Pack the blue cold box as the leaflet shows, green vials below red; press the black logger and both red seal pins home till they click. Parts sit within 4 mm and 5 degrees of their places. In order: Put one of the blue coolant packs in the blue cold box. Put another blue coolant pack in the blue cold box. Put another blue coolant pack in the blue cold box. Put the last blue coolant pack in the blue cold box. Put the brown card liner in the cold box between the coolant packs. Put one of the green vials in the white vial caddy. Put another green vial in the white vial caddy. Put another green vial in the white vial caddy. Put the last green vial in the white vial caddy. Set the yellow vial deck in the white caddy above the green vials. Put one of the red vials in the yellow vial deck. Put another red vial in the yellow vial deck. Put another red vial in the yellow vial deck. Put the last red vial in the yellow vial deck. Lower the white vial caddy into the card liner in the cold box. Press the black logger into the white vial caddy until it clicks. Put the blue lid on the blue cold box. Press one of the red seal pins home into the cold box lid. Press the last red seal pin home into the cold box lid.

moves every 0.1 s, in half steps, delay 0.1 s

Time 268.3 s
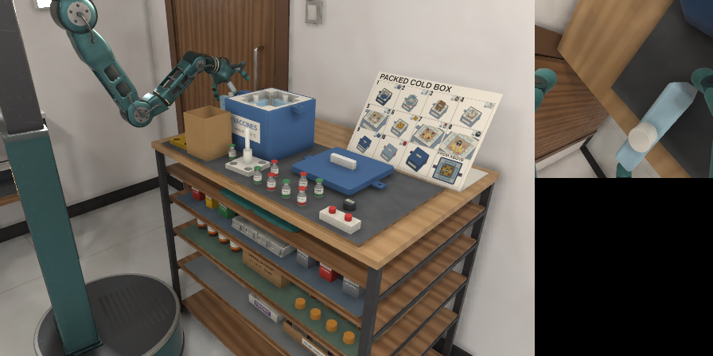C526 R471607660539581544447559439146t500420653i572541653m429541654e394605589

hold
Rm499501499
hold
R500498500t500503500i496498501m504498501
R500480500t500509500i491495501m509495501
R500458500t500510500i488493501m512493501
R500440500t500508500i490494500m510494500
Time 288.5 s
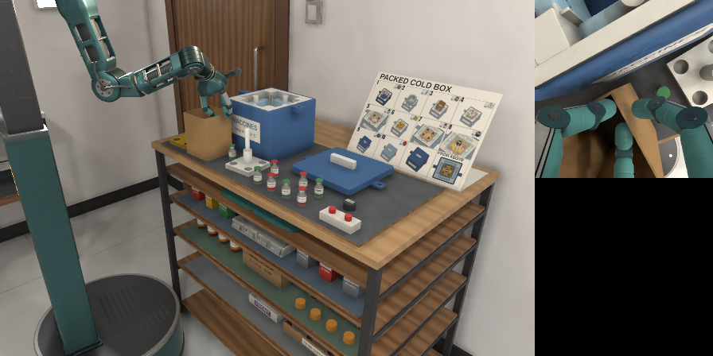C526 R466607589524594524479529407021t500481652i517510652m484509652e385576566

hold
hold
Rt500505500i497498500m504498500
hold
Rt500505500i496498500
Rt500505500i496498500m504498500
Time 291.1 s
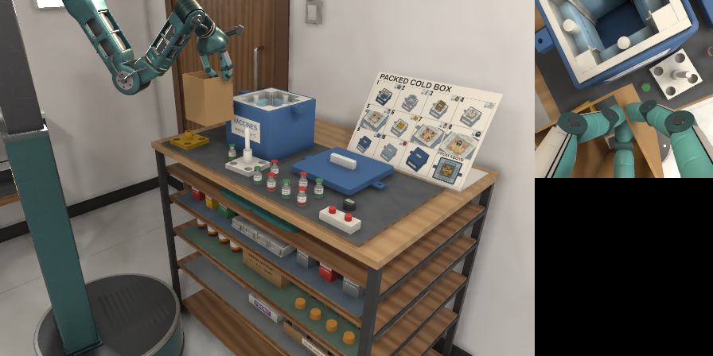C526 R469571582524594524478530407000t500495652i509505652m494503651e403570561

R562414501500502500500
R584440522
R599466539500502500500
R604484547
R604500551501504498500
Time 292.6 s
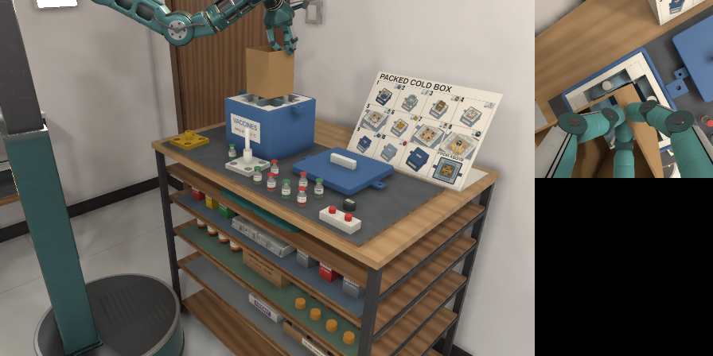C526 R519557602525594524475530408000t500495652i509505652m494503651e440537570

hold
hold
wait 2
R498500499
hold
hold
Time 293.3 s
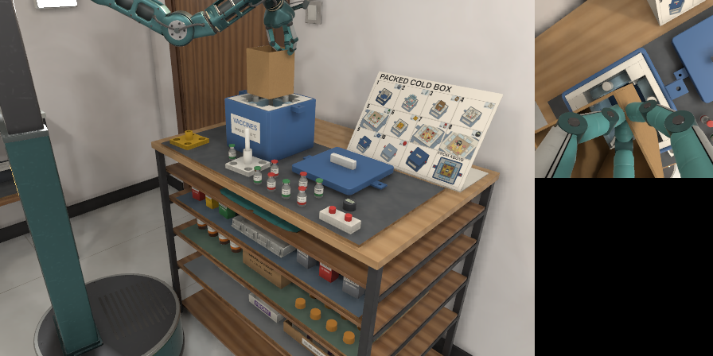C526 R519558602525594524475530408000t500495652i509505652m494503651e440537570

hold
R500508500
R499516502500498500500
R499516502500496500500
R499512502
hold
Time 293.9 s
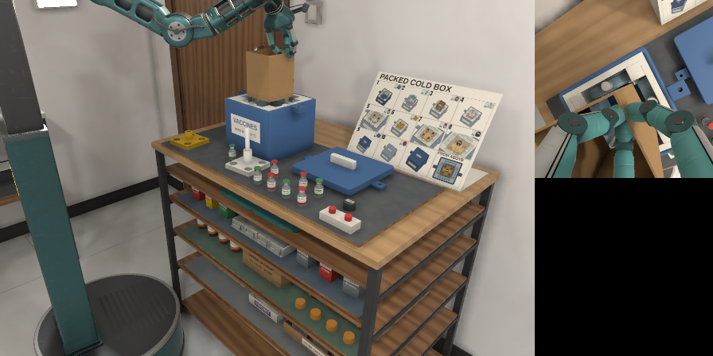C526 R519560602525594524476530408000t500495652i509505652m494503651e440538570

hold
R500500500
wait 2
R499504502
R499508502503500499500
R499510502
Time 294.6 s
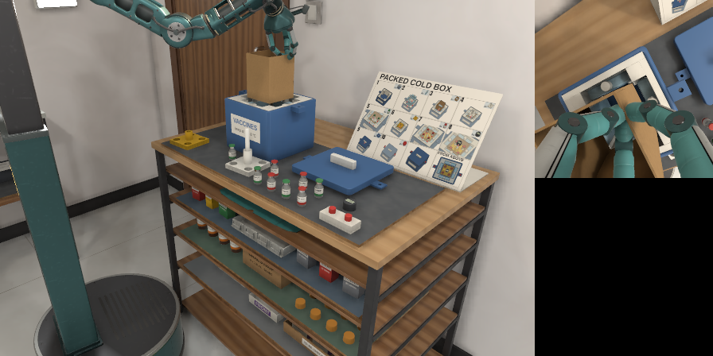C526 R519562603525594524476530408000t500495652i509505652m494503651e439538570

R500508500
R500510500
R500510500
R500510500
R500510500
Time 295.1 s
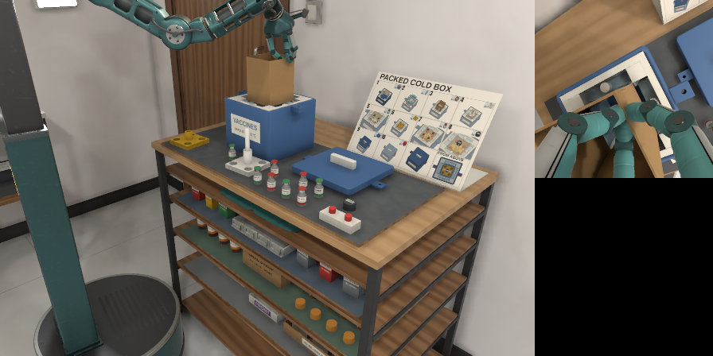C526 R519564603525593525477531408000t500495652i509505652m494503651e438540570

R498512499
R500516500
R502500501
hold
hold
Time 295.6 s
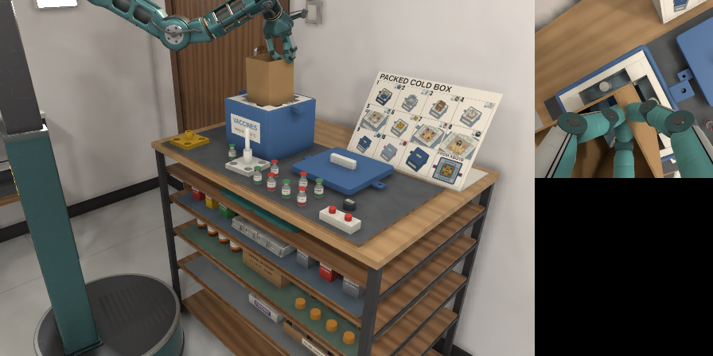C526 R518564602526593525477531408000t500495652i509505652m494503651e438540570

hold
hold
hold
R497486501
R500472500
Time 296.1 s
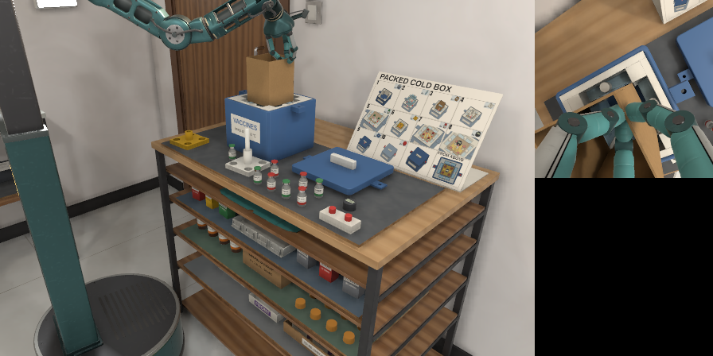C526 R518564602525593525477531408000t500495652i509505652m494503651e438540570

R502454501498500499500
R500446500499500497500
R496472500499498497500
R496504499
R496516499
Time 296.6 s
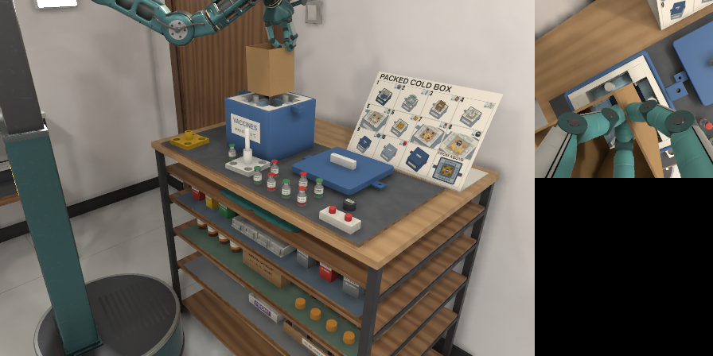C526 R518556603527593525478531407000t500495652i509505652m494503651e440537570

R500510500
hold
hold
hold
R500508500
R500516500501502503500
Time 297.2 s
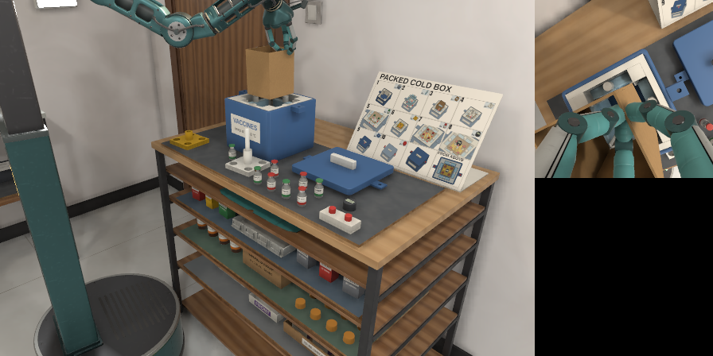C526 R518558602526593525478531407000t500495652i509505652m494503651e440538570

R500518500
R502512501501500503500
hold
R500500500
hold
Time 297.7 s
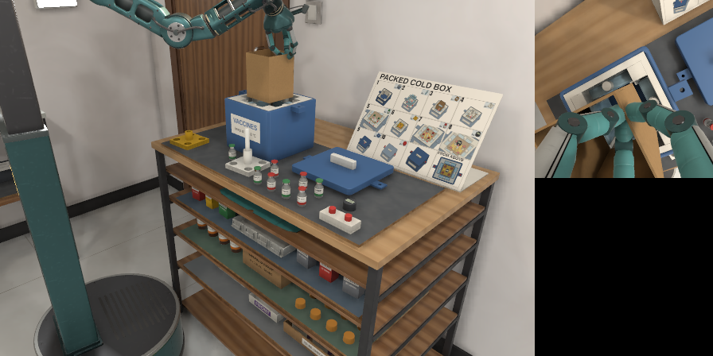C526 R519561603525594525477531408000t500495652i509505652m494503651e439538570

hold
R500502500
R500504500
R502508501497500501500
R502510501
R499510502
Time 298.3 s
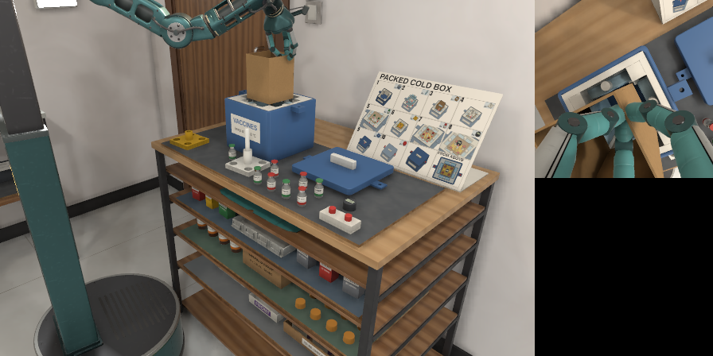C526 R519562603524594524477530407000t500495652i509505652m494503651e439538570

R498510499
R500510500
R500510500
R500510500
R500508500
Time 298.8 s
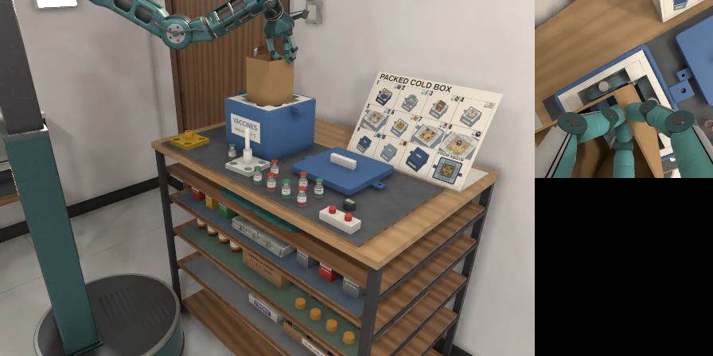C526 R519565603524594524477530407000t500495652i509505652m494503651e439539570

R500508500
R500506500
hold
hold
hold
R498524499
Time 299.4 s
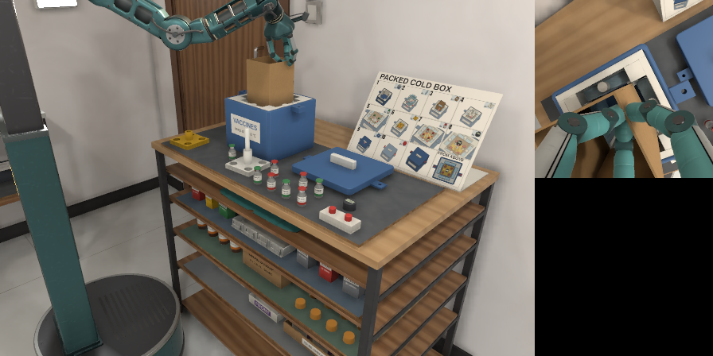C526 R519566603524594524477530407000t500495652i509505652m494503651e438540570

R498550499
R500574500
R500586500
R499594502
R500590500
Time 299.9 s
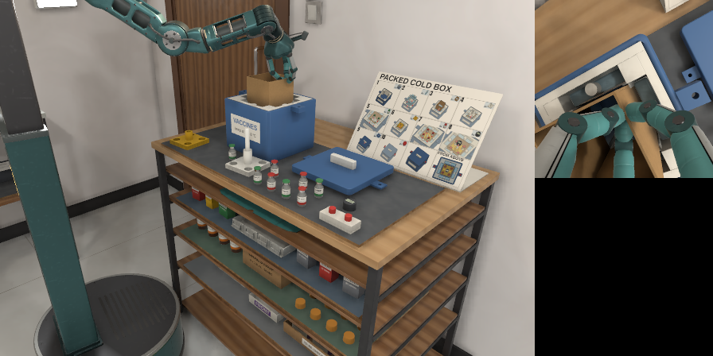C526 R518583603524594524477530407000t500495652i509505652m494503651e436544570

R500576500
R498558499
R498542499
R500532500
R500518500
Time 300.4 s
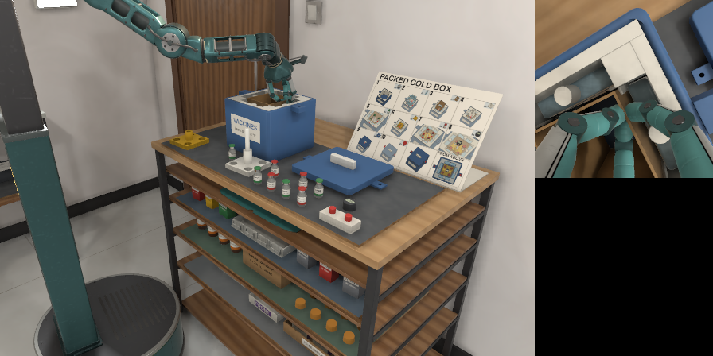C526 R518600603524594524477530407000t500495652i509505652m494503651e434545570

R500510500
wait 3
Rt500518489i479488485m520488485
Rt500501500i499500500m501500500
Rt500499500i501500500m499500500
Rt500499500i501501500m499501500
Rt500498499i501501499m499501499
Rt500498499i502501499m499501499
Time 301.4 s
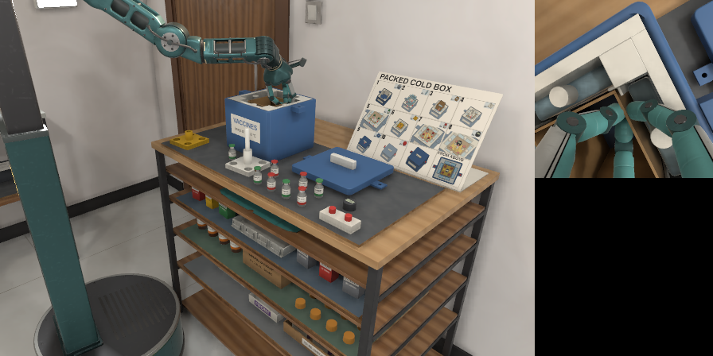C526 R518601603525594524477530407002t500493653i510506652m492504652e435545570

Rt500489499i508505500m493504500
Rt500488500i510506500m491505501
Rt500491500i512507500
Rt500498501i512507501m497502501
R507496492i511507501
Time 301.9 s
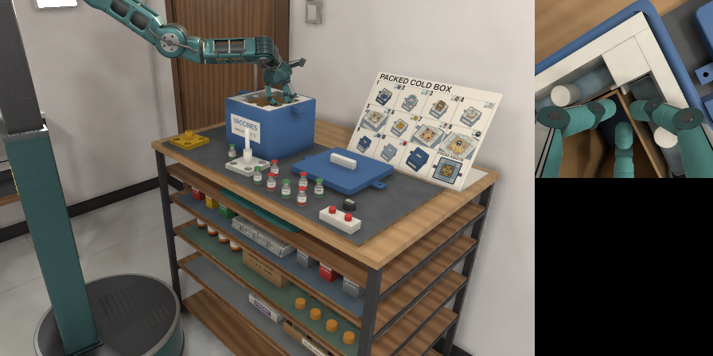C526 R518602604525594524477529407018t500481652i513508651m484509652e434546571

R508484490t500503499i499500500m505497498
R509464488t500509495i491495496m512493493
R506444490t500513493i485491493m517490490
R504436478501506503500t500509496i488493494m512493493
R504442450497516507500t500492504i508504505m490506505
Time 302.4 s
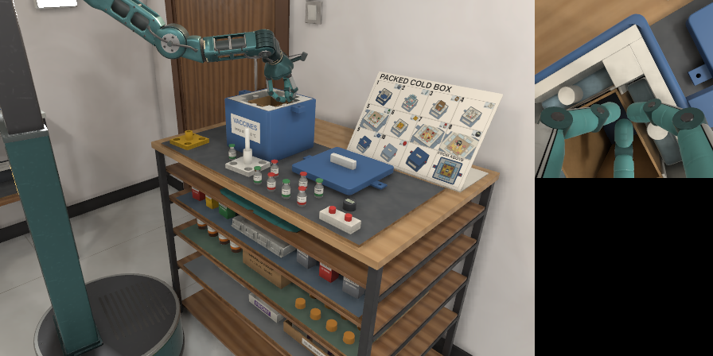C526 R519595602525594524476530407002t500489648i508505647m494504647e434546570

R506460423496524511500
R509480405495530513500t500492504
R506504397495532513500
R502518396495534513500m499501501
R494528401494534515500
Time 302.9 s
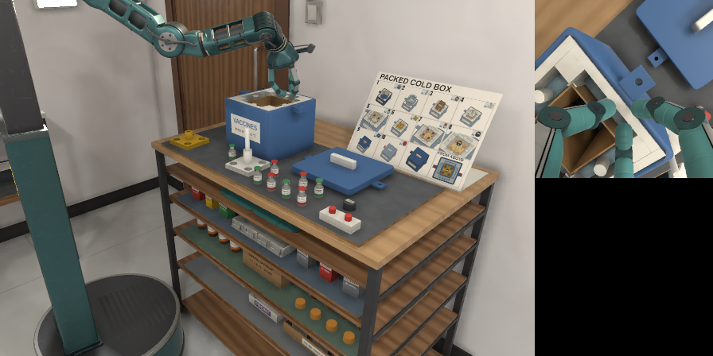C526 R520587582520597516454524414019t500482652i515509652m484509652e435544563

R484538408495534513500
R475548415495534513500
R465556420495534513500
R460560422496534511500
R455562429496534509500
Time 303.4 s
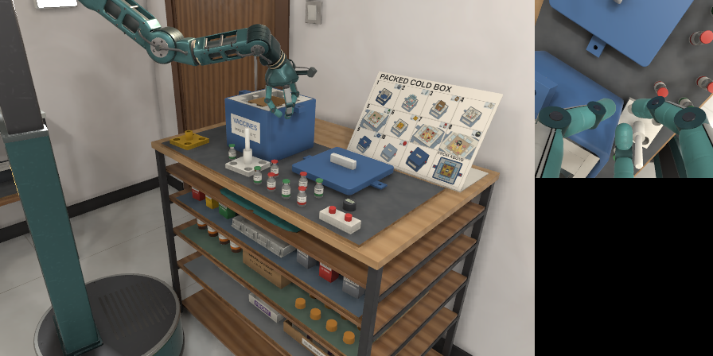C526 R515598557511599507428513432020t500481653i516509652m484509652e431547555

R449564433496534509500
R446564436496532511500
R447560443496530509500
R452552451497526507500
R463540462498520506500
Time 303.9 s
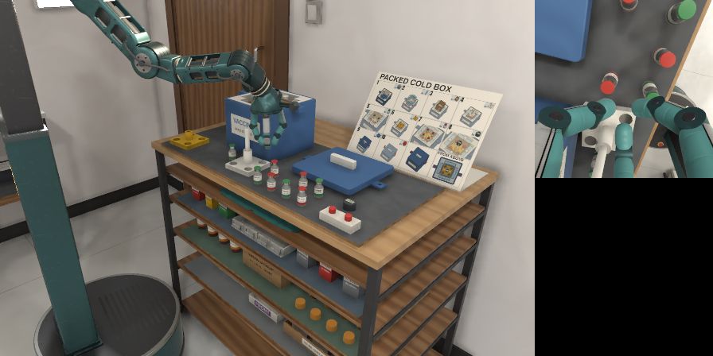C526 R502614539503600502410504457020t500481653i516509652m484509652e421557551

R475524475497514503500
R485512488
R495504496499502502500
hold
hold
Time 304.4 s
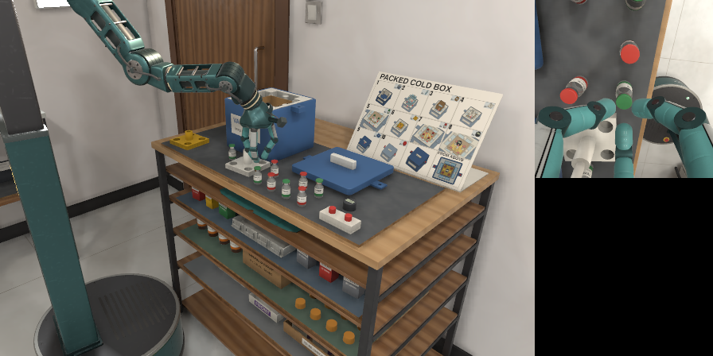C526 R496621533501600500406501467020t500481653i516509652m484509652e417560550

hold
R500500500
R500502500t500497500i503502500m498501500
R497510501t500494500i506503500m495503500
R497520503498500499500
R497532501
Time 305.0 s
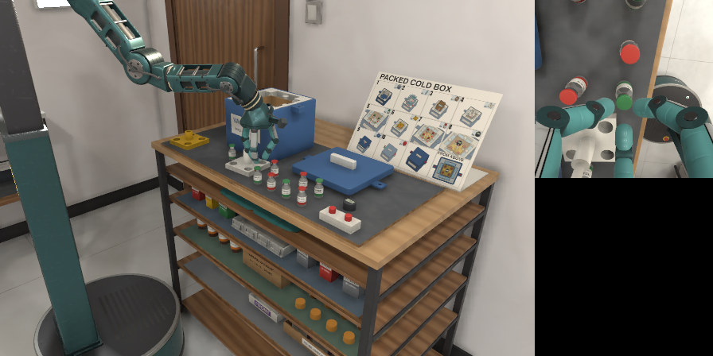C526 R496621533500600500406500467025t500479653i518510652m483510652e417560550

R497538501m498501500
R500534500
R500526500
R500516500
R500508500
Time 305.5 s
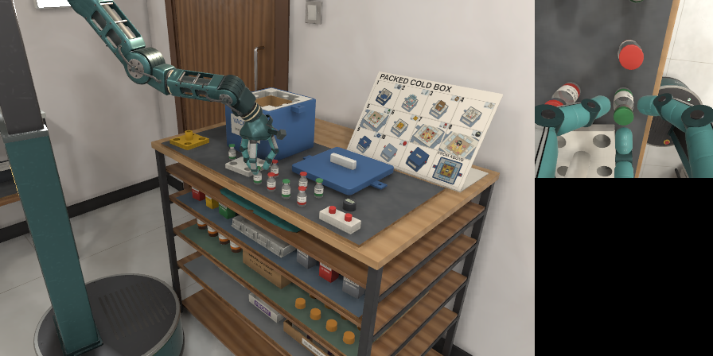C526 R495630533500600500406500467032t500475653i521512652m479512652e418559550

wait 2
R500500500
hold
Rt500503500i498499500m502499500
Rt500506500i496498500m504498500
hold
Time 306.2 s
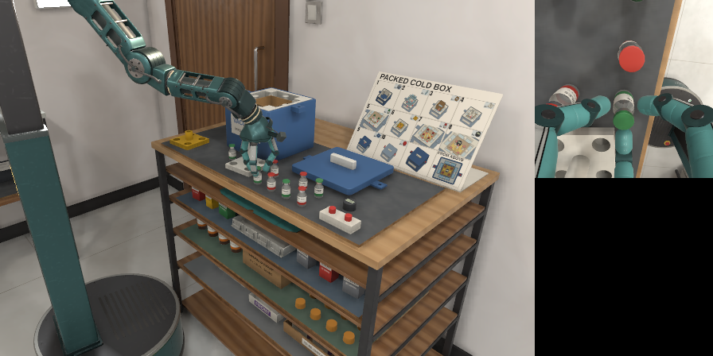C526 R495631533501600500406500467032t500475653i521512652m479512652e418559550

Rt500506500i496498500m504498500
Rt500505500i496498500m504498500
Rt500505500i496498500m504498500
Rt500506500i496498500m504498500
Rt500501500i499500500m501500500
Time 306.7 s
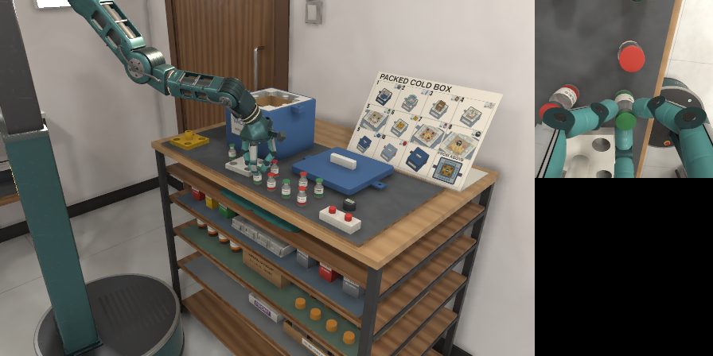C526 R495631533501600500406500467018t500484653i516509653m484509653e418559550

Rt500505497i493496497m507496497
Rt500510494i487493492m513493492
R500500500t500514493i483490490m517490490
R500488500
R498474506i485491491
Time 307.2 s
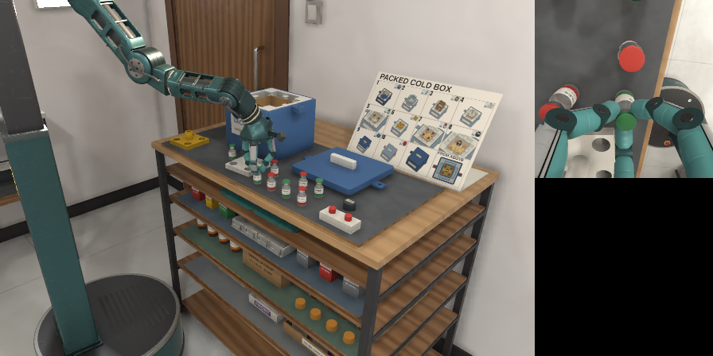C526 R495631533500600500406500467014t500487652i514508652m486508652e418559550

R487458527t500512494
R475454553
R470470566
R471490568
R477502553
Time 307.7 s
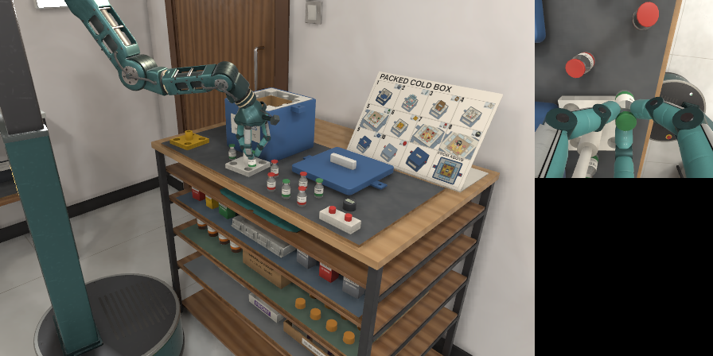C526 R490622544501600499406501467014t500487652i514508652m486508652e411565555

R487504534
R494504515
R498502506
R499500502
hold
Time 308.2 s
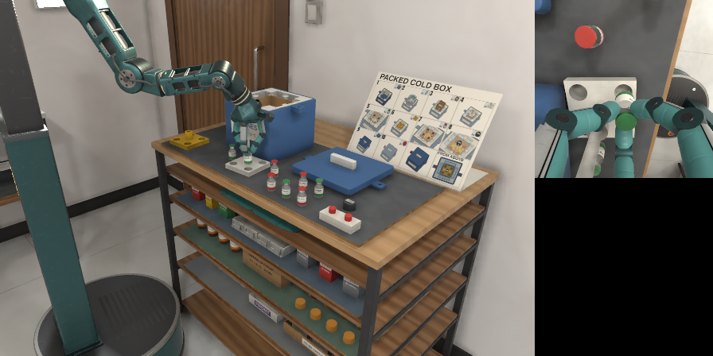C526 R488623551501600500406500467014t500487652i514508652m486508652e406568559

hold
hold
R502508501499500504500
R504518501497500507500
R504522501
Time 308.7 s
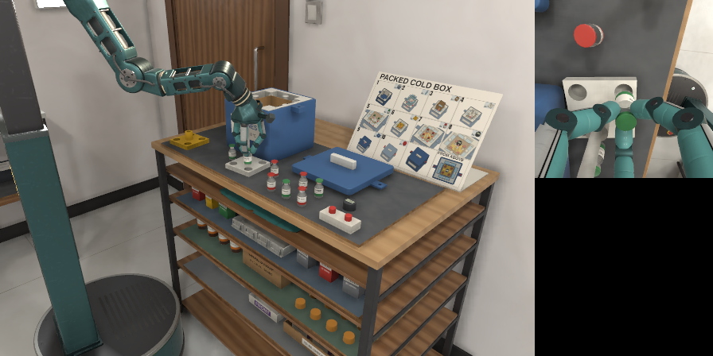C526 R488624551499600499406498467014t500487652i514508652m486508652e407568559

R502522501
R500522500
R498520499
R498514499
R500508500
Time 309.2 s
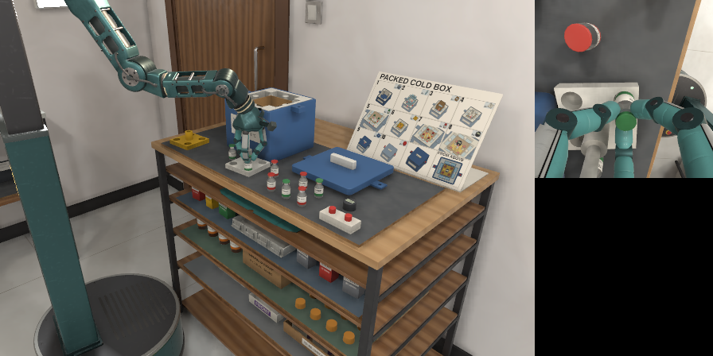C526 R488630551497600498406497467014t500487652i514508652m486508652e409567559

hold
R500502500
hold
hold
R499498502t500509496i488494494m512493494
Rt500503498i496498498m504498498
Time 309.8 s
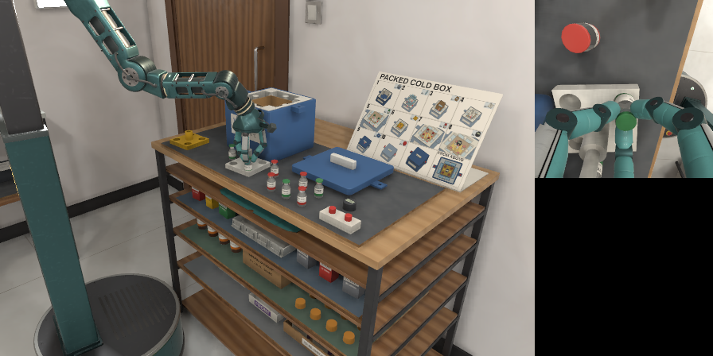C526 R488630551497600498406497467014t500487652i514508652m486508652e409567559

Rt500499500i501500500m499500500
Rt500499500
Rt500498500i501501500m499501500
R500498500t500498500i502501500m498501500
R500486500t500493500i505503500m495503500
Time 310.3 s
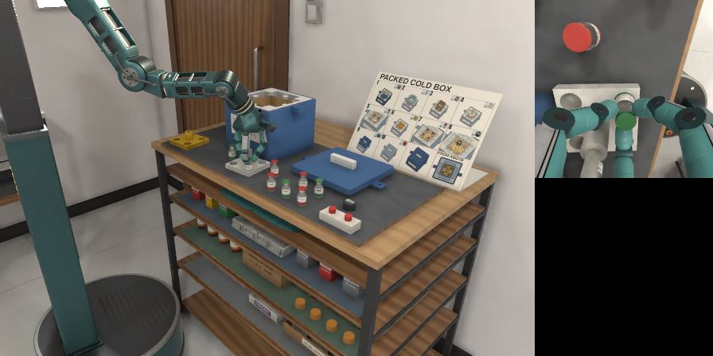C526 R488630551497600498406497467019t500484653i516509652m484509653e409567559

R500472500t500492500i506504500m494503500
R496448499503502499500i504502500m496502500
R490426498503502497500
R482406502507502492500
R474402511511504487500
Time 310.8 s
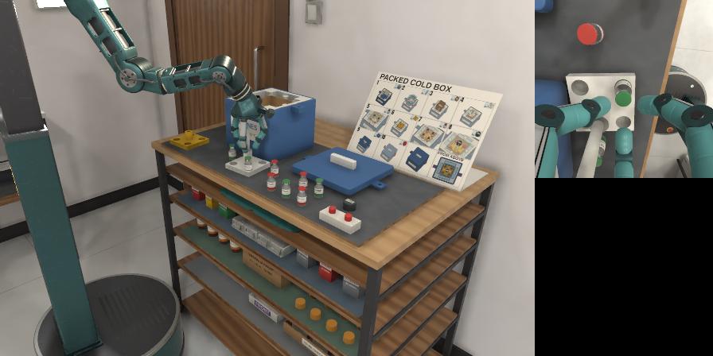C526 R487617551499600500405499468032t500476653i521512652m479512653e407568559

R468416537515504482500
R463444567518504481500
R460488585519504484500
R461526590518502486500
R464546581515502489500
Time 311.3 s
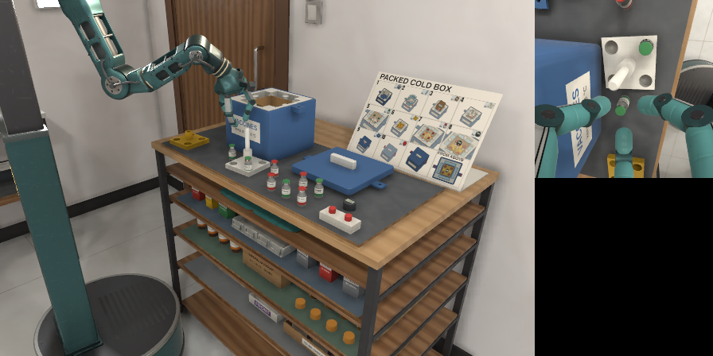C526 R478603566515598514406519473032t500476653i521512652m479512653e394574563

R471546564512500492500
R481534542508500495500
R489520523505500498500
R496508509
R499504504
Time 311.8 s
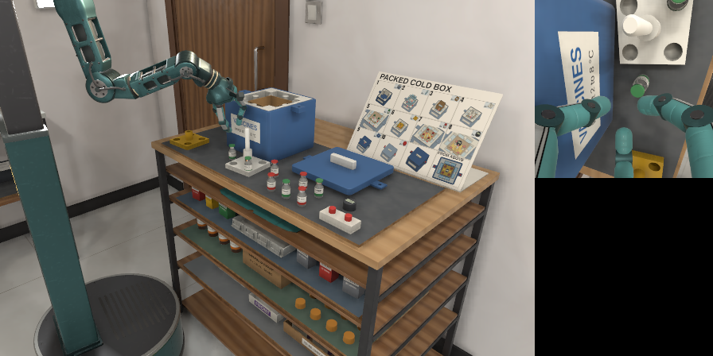C526 R473612578521595522407526475032t500476653i521512652m479512653e381577567

hold
hold
R498512499
R501526498
R501546498
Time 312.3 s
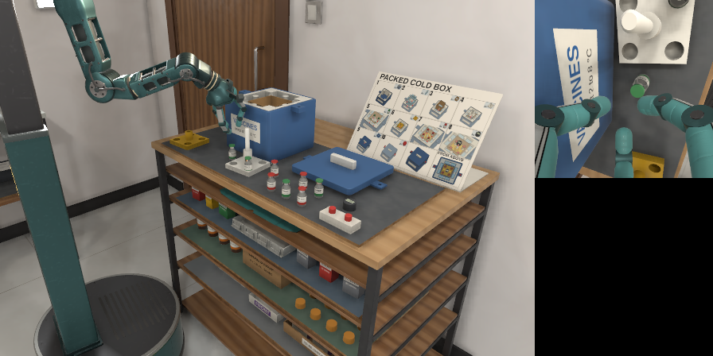C526 R473613579521595522407526475032t500476653i521512652m479512653e380577567

R500556500
R498558499
R500550500
R500540500
R500530500
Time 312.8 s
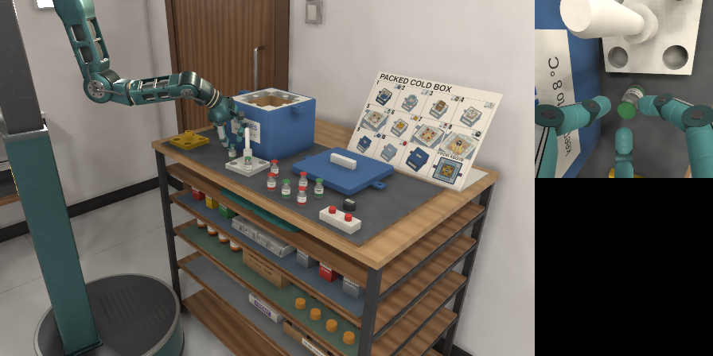C526 R473628578520595522407526475032t500476653i521512652m479512653e379577567

R500518500
R500508500
hold
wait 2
Rt500505500i496498500m504497500
hold
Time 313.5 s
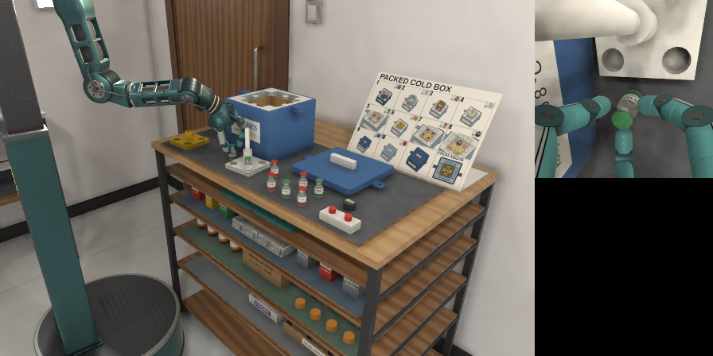C526 R473631578521595522407526475032t500476653i521512652m479512653e379577567

Rt500505500i496498500m504497500
Rt500505500i496498500m505497500
Rt500505500i496498500m505497500
Rt500505500i496498500m505497500
Rt500501500i496497500m501500500
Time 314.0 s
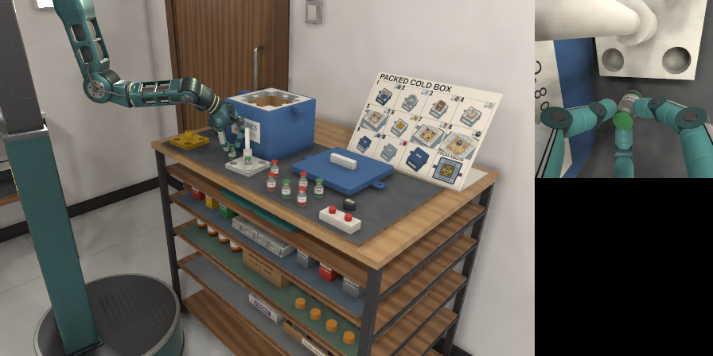C526 R473631578521595522407526475019t500483653i516509652m485509653e379577567

R500502500t500505497i494497497m507496496
Rt500510494i489493493m513493492
Rt500510495
R500494500m512493494
R500482500
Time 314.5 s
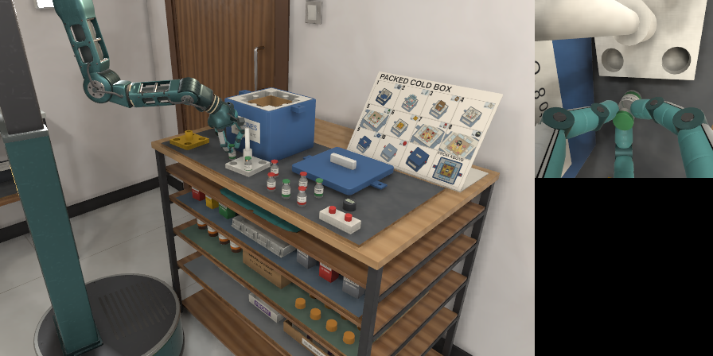C526 R473631578521595522407526475015t500485652i515508652m486508652e379577567

R500458494499502502500
R500432483496502505500
R505412476493504506500
R516400476493506506500i489493494m512493493
R532400478495508507500t500510495i487493493m514492492
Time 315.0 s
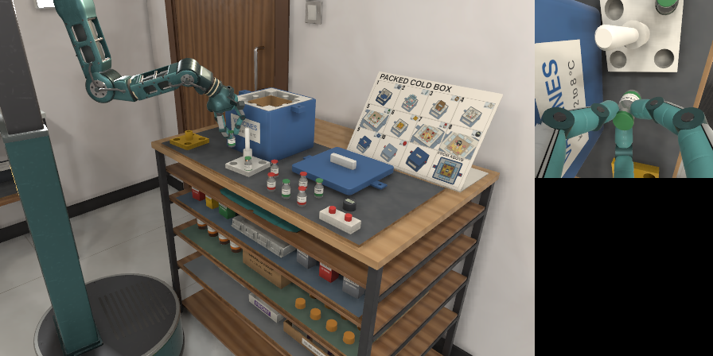C526 R473615575518597518406523476015t500485652i515508652m486508652e381577566

R550406483496508505500t500512495i486492492m516491491
R566422479499510502500t500512494i485491491
R579444469500512500500
R577470463499512502500m516490490
R564490467498510499500
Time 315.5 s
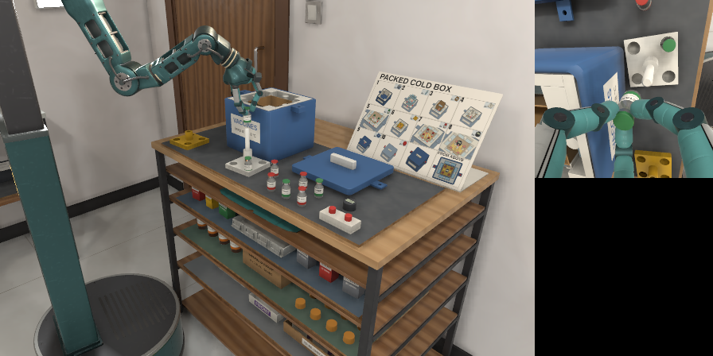C526 R489595568518597515403520485014t500485652i514508652m486508652e400571564

R544502474498506499500
R525504484
R514502492500502500500
R508502497
hold
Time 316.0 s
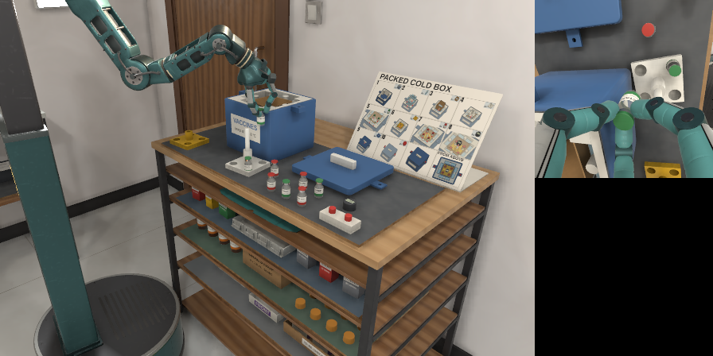C526 R498596563517598514402519489014t500485652i514508652m486508652e410567562

R500500500499500497500
hold
hold
hold
R500516500
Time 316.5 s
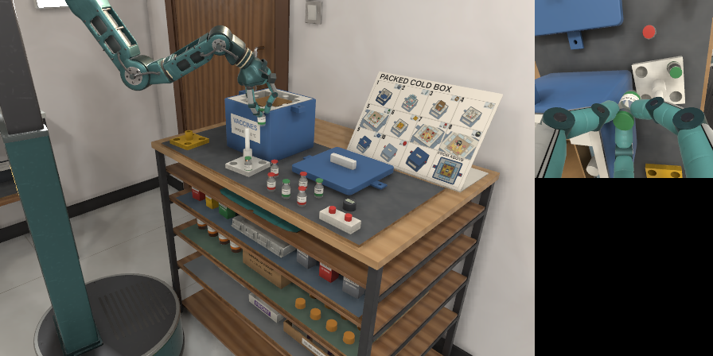C526 R498596563518597513403520489014t500485652i514508652m486508652e409567562

R500534500502500501500
R500548500
R500552500
R499554502
R501552503500500500500
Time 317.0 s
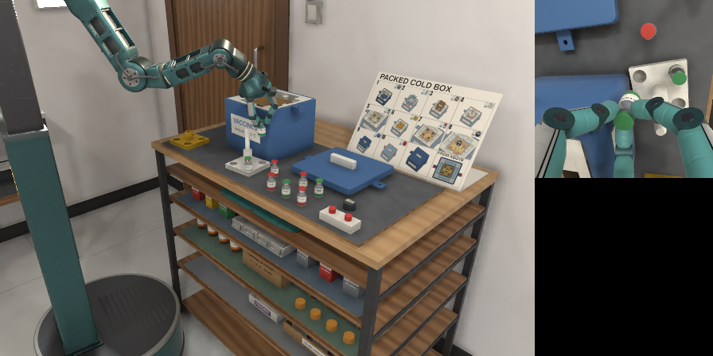C526 R498606563518597514403519489014t500485652i514508652m486508652e407568562

R502552501
R500550500502500501500
R498550499
R500550500500500500500
R500544500
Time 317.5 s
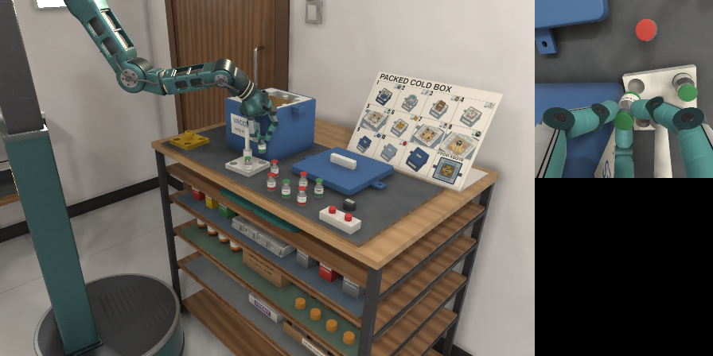C526 R498620563517597515402519489014t500485652i514508652m486508652e406569562

R500536500
R500526500
R500520500
R500518500
R500518500
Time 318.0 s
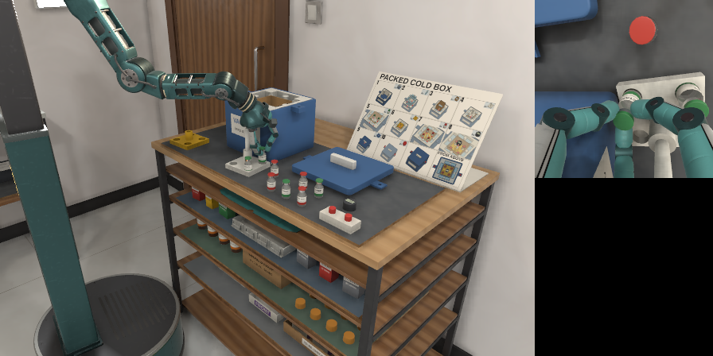C526 R499628563517597515402519489014t500485652i514508652m486508652e406568562

R500512500
R500506500
R500504500
hold
hold
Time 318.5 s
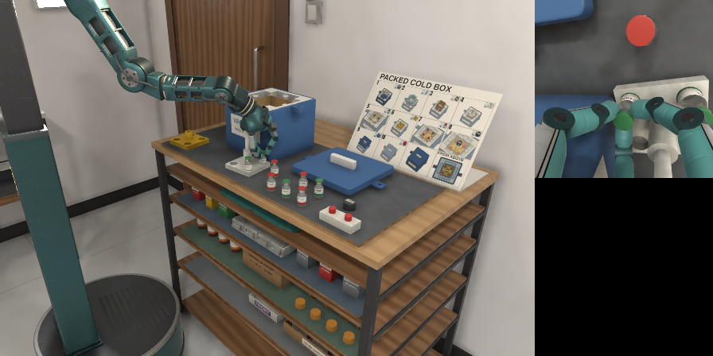C526 R499630563517597515402519489014t500485652i514508652m486508652e407568562

R499500502t500509496i488494494m512493493
R499498502t500503499i496498498m504497498
Rt500499500i501500500m499500500
Rt500499500i501501500
Rt500498500i501501500m499501500
R500498500t500498500i502501500m498501500
